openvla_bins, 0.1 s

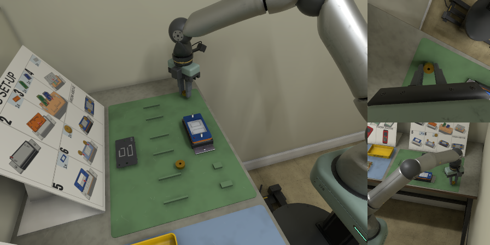R 5 -113 836, 6 74 67, 71 44 -55, 24. Camera 498, -6 -74 -67

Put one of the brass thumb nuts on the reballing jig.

128 123 116 127 115 117 39
